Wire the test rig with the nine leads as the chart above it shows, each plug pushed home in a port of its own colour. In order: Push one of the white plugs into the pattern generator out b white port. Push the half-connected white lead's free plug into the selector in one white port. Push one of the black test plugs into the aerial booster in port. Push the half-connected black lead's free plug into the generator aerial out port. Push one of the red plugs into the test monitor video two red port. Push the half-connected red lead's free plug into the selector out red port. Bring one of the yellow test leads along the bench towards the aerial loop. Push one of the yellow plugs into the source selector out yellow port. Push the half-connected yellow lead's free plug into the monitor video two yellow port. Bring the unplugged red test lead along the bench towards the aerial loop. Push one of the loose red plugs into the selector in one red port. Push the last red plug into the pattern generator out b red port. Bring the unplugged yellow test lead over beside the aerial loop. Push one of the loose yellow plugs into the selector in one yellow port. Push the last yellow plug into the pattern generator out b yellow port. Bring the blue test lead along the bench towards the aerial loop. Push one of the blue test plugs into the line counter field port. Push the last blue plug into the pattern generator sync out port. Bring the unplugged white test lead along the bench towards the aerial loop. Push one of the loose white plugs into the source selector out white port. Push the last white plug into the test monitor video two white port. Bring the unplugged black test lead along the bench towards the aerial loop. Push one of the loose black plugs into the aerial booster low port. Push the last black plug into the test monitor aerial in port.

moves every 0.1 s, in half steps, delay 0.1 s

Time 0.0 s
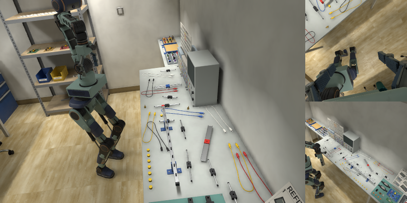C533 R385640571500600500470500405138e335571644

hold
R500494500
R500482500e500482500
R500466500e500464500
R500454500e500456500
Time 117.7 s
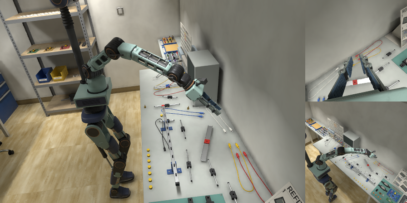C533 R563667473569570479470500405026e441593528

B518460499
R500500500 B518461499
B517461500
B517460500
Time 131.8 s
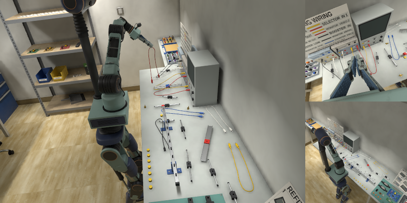C533 R480645682572569495493500400003e432590597

B498535501
B498537501
B498537501
B498538500
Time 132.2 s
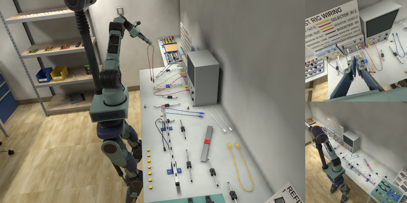C533 R478645698572570495493500400003e431589612

B497538500
B497539501
B497540501
B498540501
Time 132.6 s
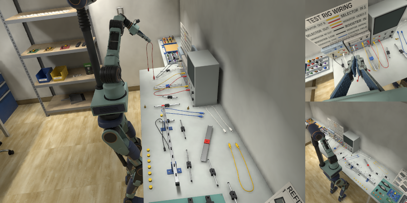C533 R476645715572570495493500400003e428589628

B498539501
B498538501
B498538500
B498536500
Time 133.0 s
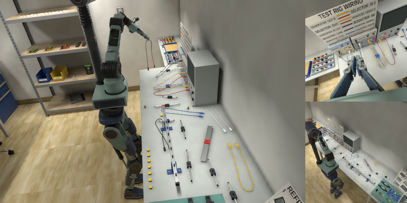C533 R473645732572570495493500400003e426590646

B498535501
B497534501
B498533501
B498530500
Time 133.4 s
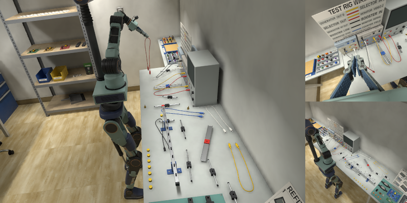C533 R471645748572570495493500400003e424589661

B498528500
B498526500
B499524501
B499521501
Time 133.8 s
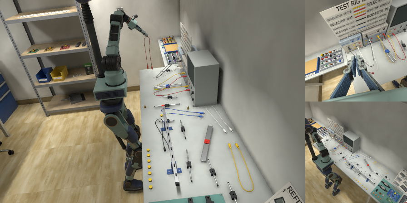C533 R469645760572570495493500400003e422590674

B499518500
B499516500
B499513500
B499510500
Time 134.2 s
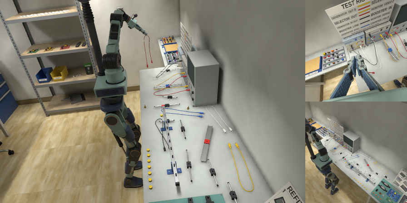C533 R468645767572570496494500400003e421590682

B500507500
B500504500
hold
hold
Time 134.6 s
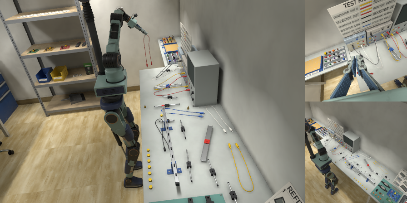C533 R468645770572570495494500400003e420590685

hold
hold
hold
hold
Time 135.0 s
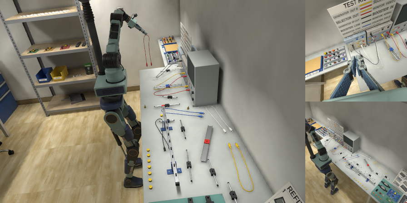C533 R468645770572570496494500400003e420589685

R502514499
R504528499
R504536499
R503536497
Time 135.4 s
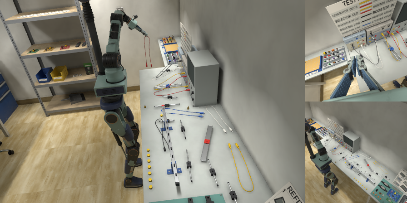C533 R468649770572569495494500400003e421590686

R503536497500502500500
R505534497
R506534498
R504536493
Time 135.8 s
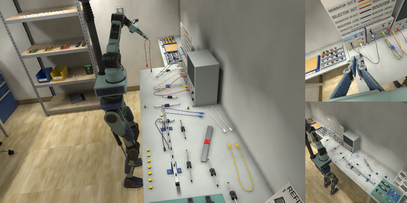C533 R469657769572569495493500400003e422591686

R501534471
R497532447
R494536421501500502500
R490546405e498442451
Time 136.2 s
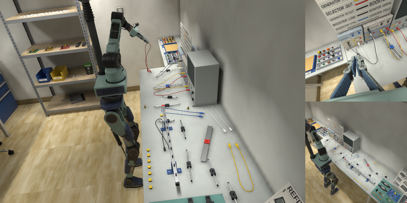C533 R469664761572569495493501400003e423587683

R490556399
R490564399
R492572397
R491574403
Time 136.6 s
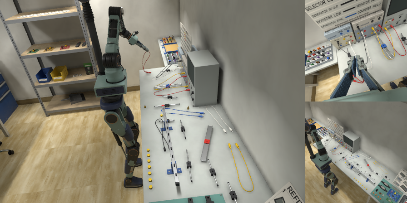C533 R468677739572569496493501400003e423576673

R492578405
R492582405
R491584409
R492586415e489518521
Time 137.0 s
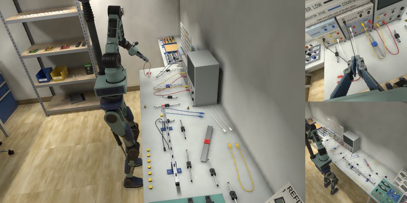C533 R466694718572569495493501400003e422574671

R493590417
R492592420
R492596421
R493594425
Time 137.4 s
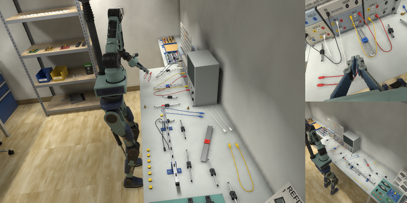C533 R465714700572569495493500400003e420580677

R494580437
R494568446499502502500
R496550460
R497536472501500502524
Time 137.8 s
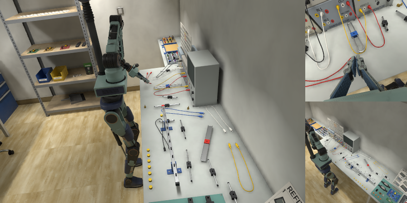C533 R463731687572569494492500400002e419593688

R498516486
R499504496
hold
hold
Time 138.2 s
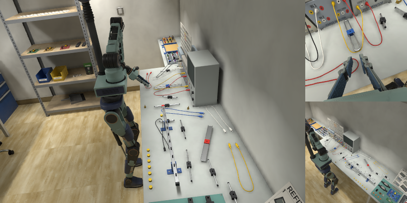C533 R463734684572570495493500400027e419598691

hold
hold
hold
hold
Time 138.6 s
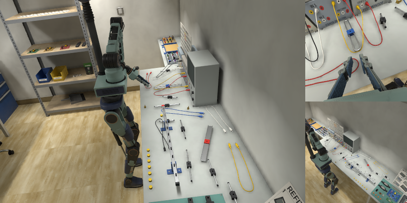C533 R463734684572570495493500400027e419597691

R500478500
R501456504
R503450518499492502500
R504454538497480505500
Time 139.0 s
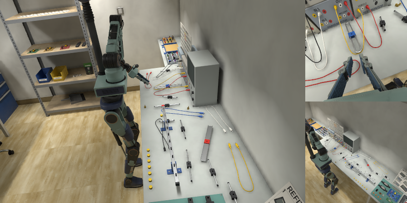C533 R463728685571570495493500400027e419593688

R506472571496464509500
R507490597497452513500
R509500607498448515500
R508500610496446516500
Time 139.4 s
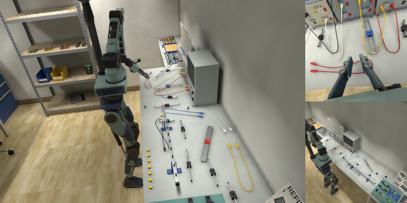C533 R464723702564576513522498402027e422583680

R508502610495444514500
R508500610497444511500
R509502613496442509500
R506502612496444509500
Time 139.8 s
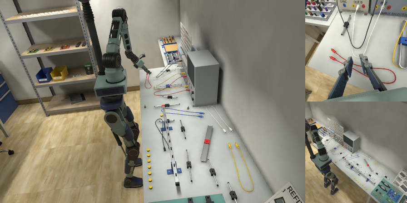C533 R466723726547582533560498420027e429582677

R506502610496444507500
R507502608497444505500
R507508591497450503500
R504512571499458502500
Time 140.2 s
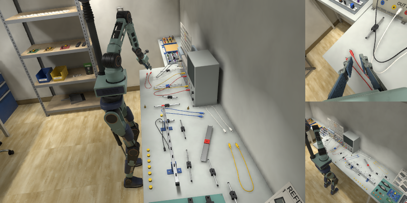C533 R468724749527585545587499450027e436585678

R501516545499468502500
R502518524499478502500
R501512510501488502500
hold
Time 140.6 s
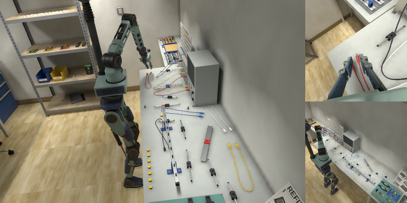C533 R468727758515587547595499470027e445592680

hold
hold
hold
hold
R500520500
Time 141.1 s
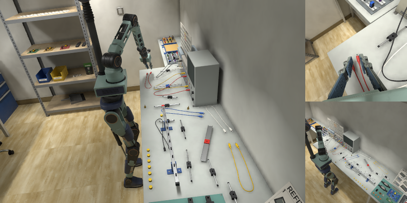C533 R468728758515586548596500471027e447592679

R502540499
R504550501498502501500
R504550501
R501540502
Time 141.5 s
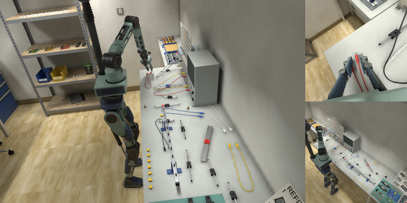C533 R469735758515587547595500470027e449598682

R500530500
R500514500
hold
hold
